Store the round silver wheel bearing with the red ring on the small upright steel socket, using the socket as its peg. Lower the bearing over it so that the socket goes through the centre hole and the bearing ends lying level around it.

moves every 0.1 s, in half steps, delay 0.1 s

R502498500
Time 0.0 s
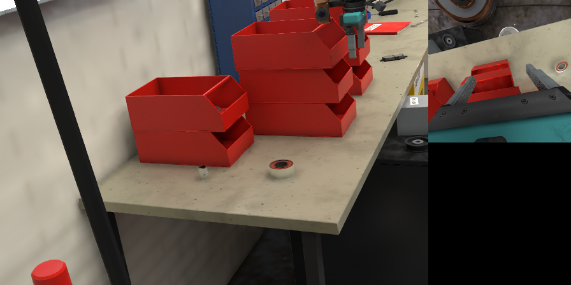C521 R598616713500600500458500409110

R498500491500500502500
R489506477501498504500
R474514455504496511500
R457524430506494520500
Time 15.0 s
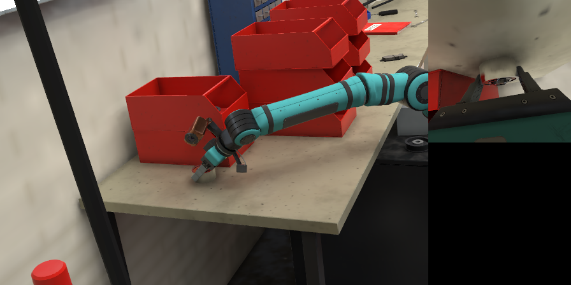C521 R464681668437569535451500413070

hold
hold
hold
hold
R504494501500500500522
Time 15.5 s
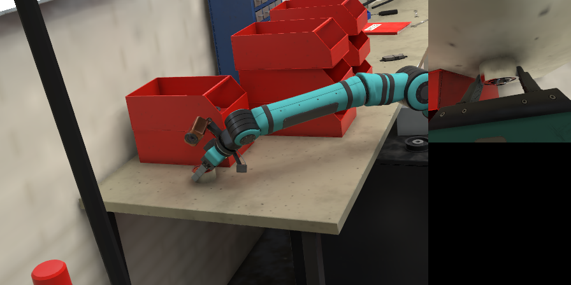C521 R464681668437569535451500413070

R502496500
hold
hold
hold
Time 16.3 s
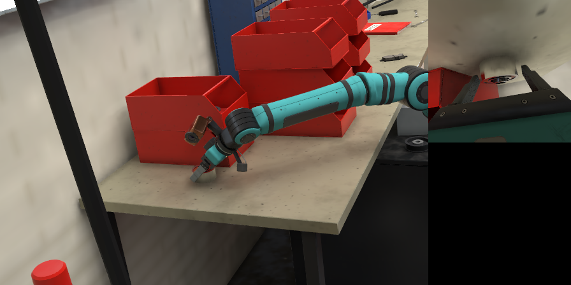C521 R465680668437569536451500413092

R540422479
R554414472500500500518
R559418469
R559426469
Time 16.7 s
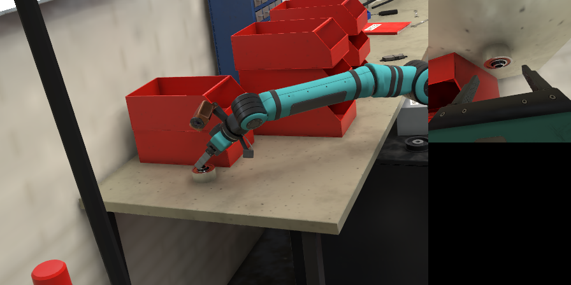C521 R472668664437569536451500413104

R549440475
R540456481
R525470490
R514484495
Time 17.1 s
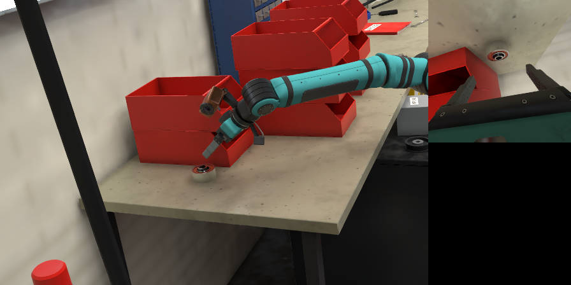C521 R480658660437569536451500413110

hold
hold
hold
hold
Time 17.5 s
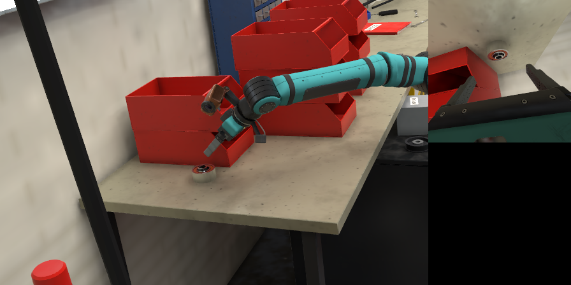C521 R480657659437569536451500413110

hold
hold
hold
hold
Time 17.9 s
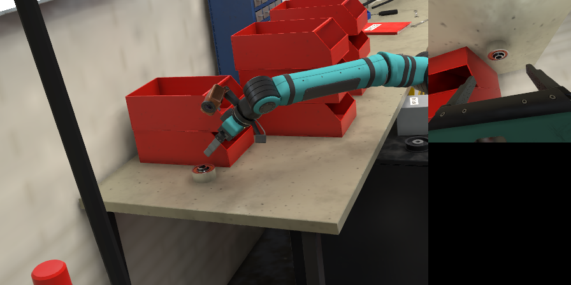C521 R480657659437569536451500413110

hold
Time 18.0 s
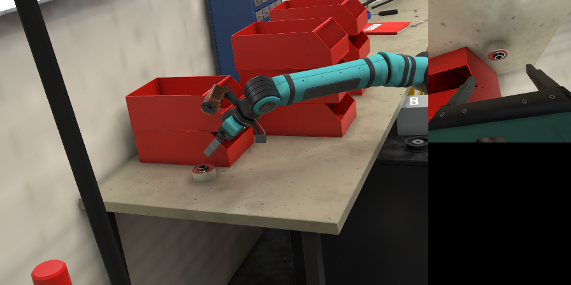C521 R480657659437569536451500413110

hold
hold
hold
hold
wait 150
done
